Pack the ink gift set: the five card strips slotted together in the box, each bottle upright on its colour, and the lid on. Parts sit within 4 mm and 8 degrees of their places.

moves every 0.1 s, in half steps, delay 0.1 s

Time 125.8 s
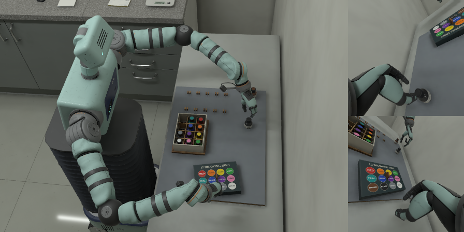C551 R503839422500600500581500559015t513520604i513559605m506536562e414808398 L548841521500600500440500580016t513481605i513441606m505463562e482785590

hold
L496498503
hold
hold
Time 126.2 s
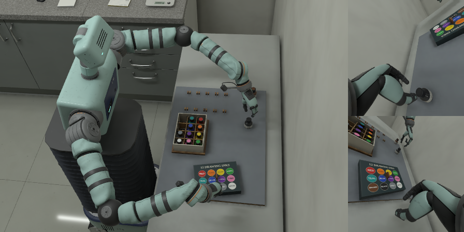C551 R502839422500600500581500559015t513520604i513559605m506536562e414808398 L548841522501600500441501581016t513481605i513441606m505463562e482785590

hold
L496516503t500502500i500498500
L496534503
L498536500
L498532500
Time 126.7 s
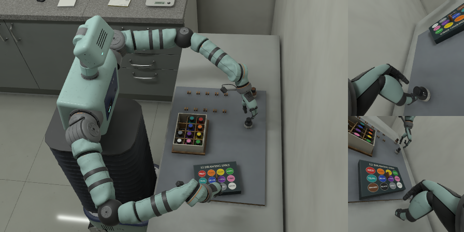C551 R502839422500600500581500559015t513520604i513559605m506536562e414808398 L548845522500600500441501581018t513482605i513439606m505463562e482788590

L498524502
L496514503500500500500
L496508503
L496502503
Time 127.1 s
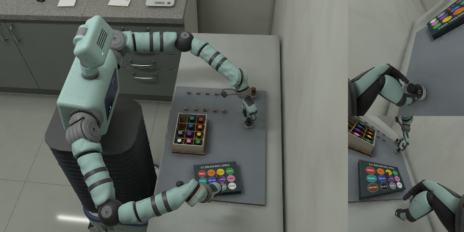C551 R502839422500600500581500559015t513520604i513559605m506536562e414808398 L548851522500600500441500581019t513483605i513439606m505463562e481792588

hold
hold
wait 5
Lt500494500i500506500
hold
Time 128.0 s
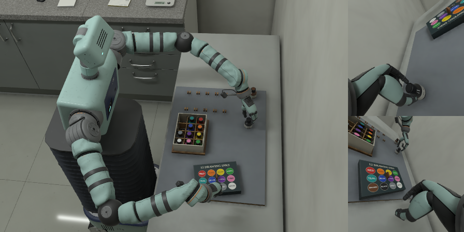C551 R502839422500600500581500559015t513520604i513559605m506536562e414808398 L548852522500600500441500581019t513483605i513439606m505463562e481792588

Lt500494500i500506500
Lt500495500i500506500
Lt500499500i500502500
Lt501493498i501508498m500500499
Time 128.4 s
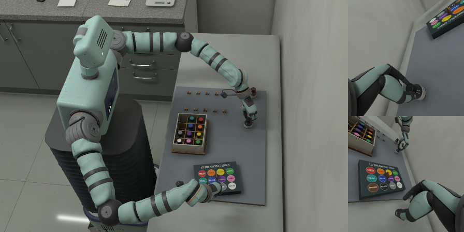C551 R502839422500600500581500559015t513520604i513559605m506536562e414808398 L548852522500600500441500581011t513477605i513445606m505463562e481792588

Lt501486496i502515495m500500497
Lt502480493i503519492
L496496501i503518493m500500497
L496494501t501480493i503519493m500500497
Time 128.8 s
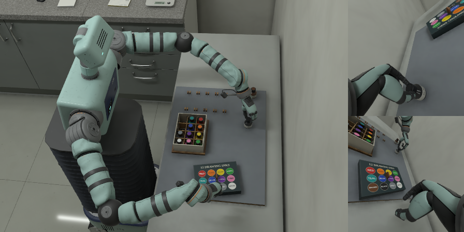C551 R502839422500600500581500559015t513520604i513559605m506536562e414808398 L548852522500600500441500581009t513476605i513447605m505463560e481792588

L496486503
L496476503m500500497
L494458503e504474501
L494434503
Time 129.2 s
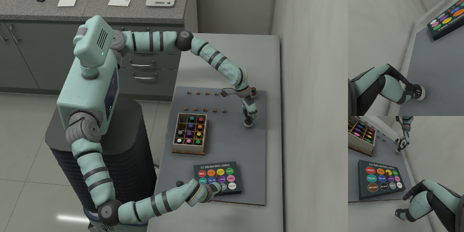C551 R502839422500600500581500559015t513520604i513559605m506536562e414808398 L548849521500600500441500581008t513475604i513446605m506463557e481791589

L478426502500504500500m500500498
L447438500500508500500
L419460499500508500500
L401482500500510502500m500499498
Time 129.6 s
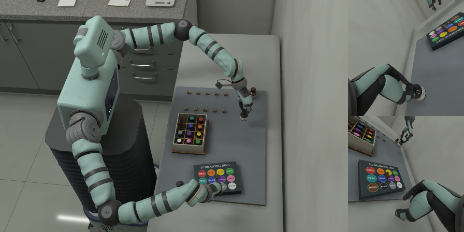C551 R502839422500600500581500559015t513520604i513559605m506536562e414809398 L541835521501600500444500583008t512475604i513446605m506463554e481781595

L392494499500510502500e487470543
L390498497500510502500e486472537
L390498496500512502500e487476531
L390500497500512502500
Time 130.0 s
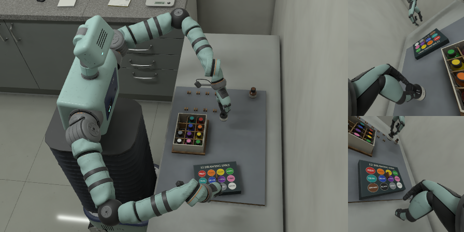C551 R502838422500600500581500559015t513520604i513559605m506536562e414808398 L518834520501600500450500587009t512475604i513446605m506462553e478773605

L390500497500512502500
L388498496500512502500
L388498498500510502500
L390498497500510502500
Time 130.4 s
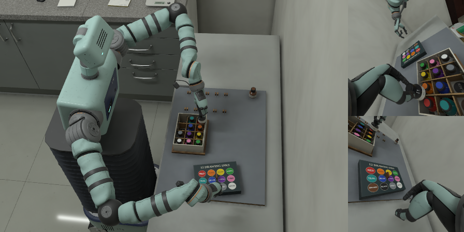C551 R502839422500600500581500559015t513520604i513559605m506536562e414809398 L494834519501600500458500591009t512475604i513446605m506462553e475770610

L402498498500510502500
L425498498498508502500
L451500498
L478498500500502502500
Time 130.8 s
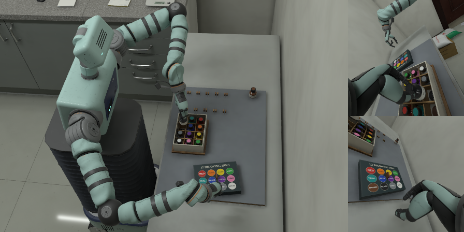C551 R502839422500600500581500559015t513520604i513559605m506536562e414809398 L475834518501600500463500593009t512475604i513446605m506462553e475769611

hold
L498498502
hold
hold
hold
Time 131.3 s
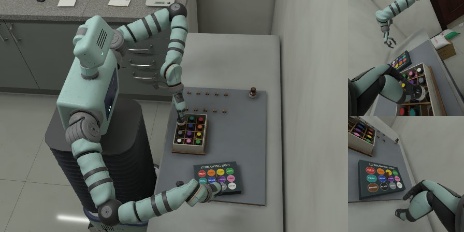C551 R502839422500600500581500559015t513520604i513559605m506536562e414809398 L474834518500600500464500593009t512475604i513446605m506462553e475770610

hold
hold
L498498500
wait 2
L498498502
hold
L498504502
L496514503
L496522503498500500500
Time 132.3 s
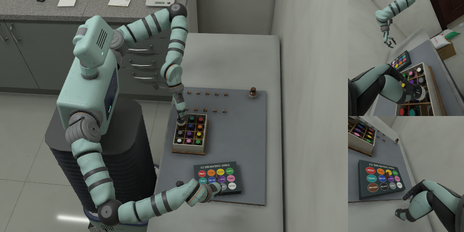C551 R502839422500600500581500559015t513520604i513559605m506536562e414809398 L474835518500600500464500593009t512475604i513446605m506462553e475770610

L494524501
L494528503
L498534502
L500536502
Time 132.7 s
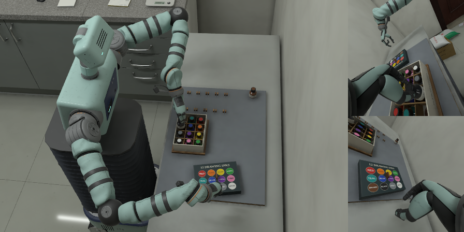C551 R502839422500600500581500559015t513520604i513559605m506536562e414809398 L473840518499600499464500593009t512475604i513446605m506462553e476776610

L498534502
L498528502
L498518502
L498510500
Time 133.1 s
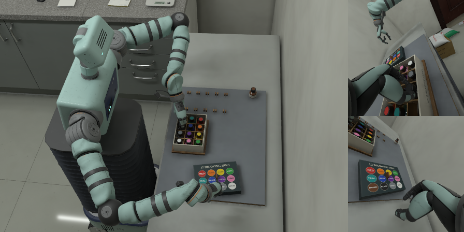C551 R502839422500600500581500559015t513520604i513559605m506536562e414809398 L474849518499600500464500593009t512475604i513446605m506462553e477782610

L498504500
hold
hold
L498500502t501490497i502510497
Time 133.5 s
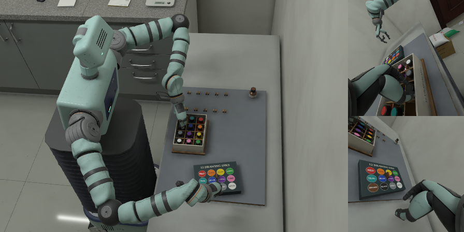C551 R502839422500600500581500559015t513520604i513559605m506536562e414809398 L474851518500600499464500593009t512476604i513446605m506462553e477784609

Lt500501500i500501500
Li500499500
Lt500501500i500498500
Lt500502500i500498500
Lt500503500i500498500
Lt500504500i500497500
Lt500504500i500498500
Lt501504500
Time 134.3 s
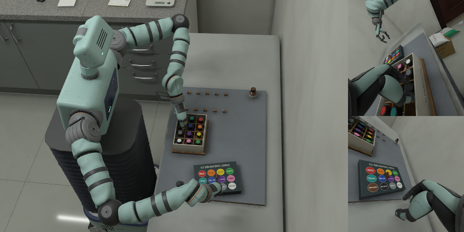C551 R502839422500600500581500559015t513520604i513559605m506536562e414809398 L474851518499600500464500593014t512479604i513442606m506462553e477784609

Lt501504500
hold
hold
L498492502
L498482502
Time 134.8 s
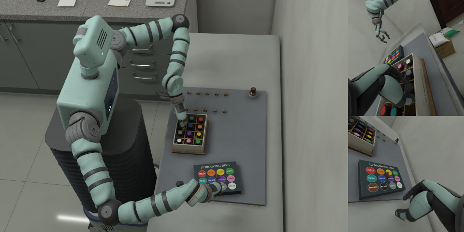C551 R502839422500600500581500559015t513520604i513559605m506536562e414809398 L474851518499600500464500593017t512481604i513441606m506462553e477784609

L507468507
L523454515500498498500t500499501m500501503
L543456528500496498500m500502506
L565472540500494500500t500498500m500502506e481460533
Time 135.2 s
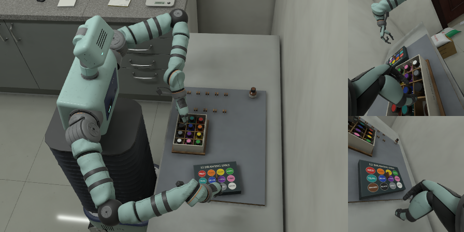C551 R502839422500600500581500559015t513520604i513559605m506536562e414809398 L477844520500600499463501593018t513482604i513441606m506463554e476779611

L580484546500492500500m500500506
L585490549500492500500
L583496549500492500500
L583496549500492500500m500500502
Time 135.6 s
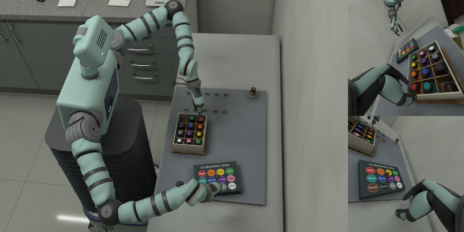C551 R502839422500600500581500559015t513520604i513559605m506536562e414809398 L495841530500600499458501591016t513481604i513441606m506463561e471772619

L585496549502492498500
L585498549502492498500
L583498547500492500500
L583498547500492500500
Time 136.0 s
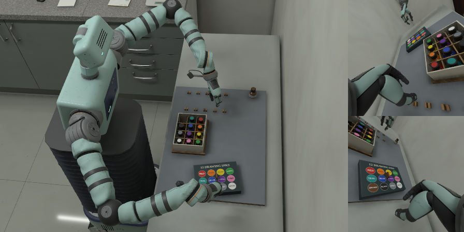C551 R502839422500600500581500559015t513520604i513559605m506536562e414809398 L512841539500600500453500588016t513481604i513441606m506464562e470772622

L583496549502494498500
L583496549502494498500
L583498549500492498500
L585498547500492498500
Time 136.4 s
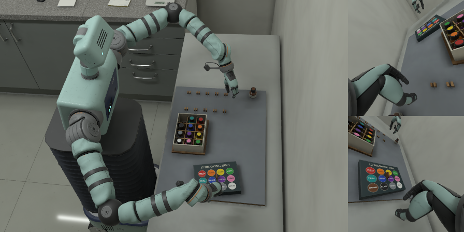C551 R502839422500600500581500559015t513520604i513559605m506536562e414809398 L534841552499600500448500585016t513481604i513441606m506464562e471777621

L585498547502492498500
L585498547502492498500
L574496543502492498500
L554498532502494498500
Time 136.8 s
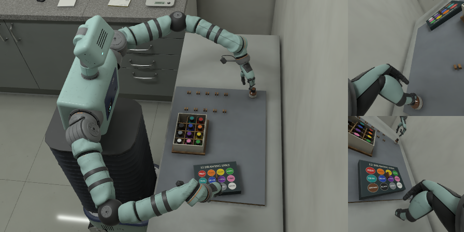C551 R502839422500600500581500559015t513520604i513559605m506536562e414809398 L551841561499600500443500582016t513481604i513441606m506464562e475784614

L534498521502496498500
hold
hold
hold
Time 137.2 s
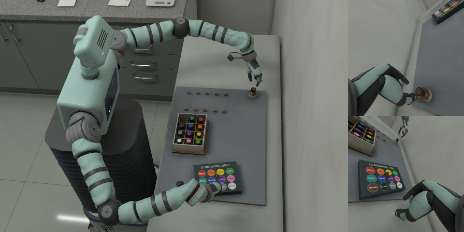C551 R503839422500600500581500559015t513520604i513559605m506536562e414808398 L559841566500600500441500581016t513481604i513441606m506464562e478787607

hold
L498496500
hold
hold
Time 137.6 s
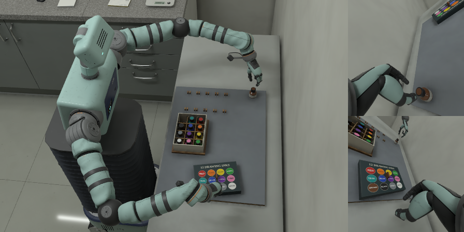C551 R502839422500600500581500559015t513520604i513559605m506536562e414809398 L559841566500600500441500581016t513481604i513441606m506464562e478787607

hold
hold
hold
L494496501
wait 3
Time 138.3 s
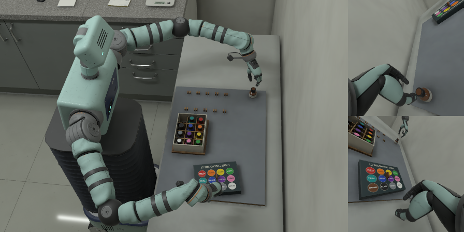C551 R502839422500600500581500559015t513520604i513559605m506536562e414809398 L559841566500600500441500581016t513481604i513441606m506464562e477787607

L496516501t500502500i500498500
L496534499
L496538499t500502500e504520485
L496532499
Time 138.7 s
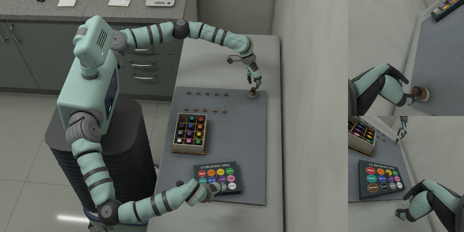C551 R502839422500600500581500559015t513520604i513559605m506536562e414809398 L559846566500600500441500581018t513482604i513439606m506464562e478789607

L496522501
L496514501
L496508501
hold
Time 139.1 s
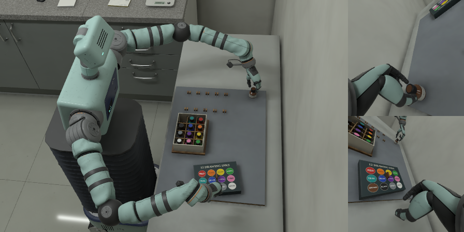C551 R502839422500600500581500559015t513520604i513559605m506536562e414809398 L559851566500600500441500581019t513483604i513439606m506464562e478792605

hold
L496498503
hold
hold
Lt500497500i500504500
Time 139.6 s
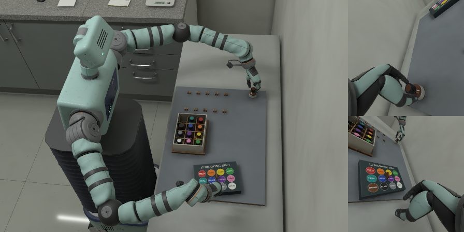C551 R502839422500600500581500559015t513520604i513559605m506536562e414809398 L559852566500600500441500581019t513483604i513439606m506464562e478793605

Lt500495500i500506500
Li500506500
Lt500496500i500507499
Lt500496500i500507499
Lt500501500i500502500
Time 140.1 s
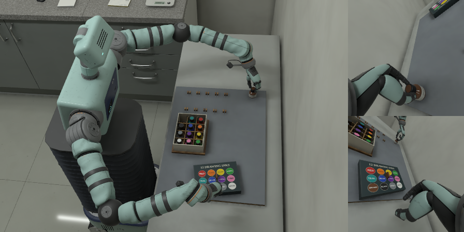C551 R502839422500600500581500559015t513520604i513559605m506536562e414809398 L559852566500600500441500581012t513478604i513445606m506464562e478793605

Lt500493498i501507498m500500499
Lt501486496i502514495m500500497
Lt502481494i503518493
L498494500m500500497
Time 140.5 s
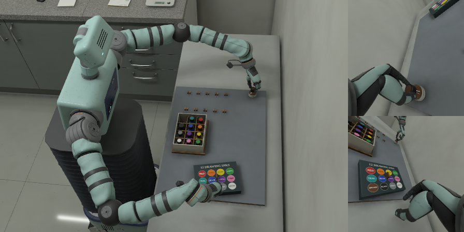C551 R502839422500600500581500559015t513520604i513559605m506536562e414809398 L559852566500600500441500581010t513478604i513447605m506464561e478793605

L496492501t502481494i503518493m500500497
L496482501
L496470501m500500497
L492450499
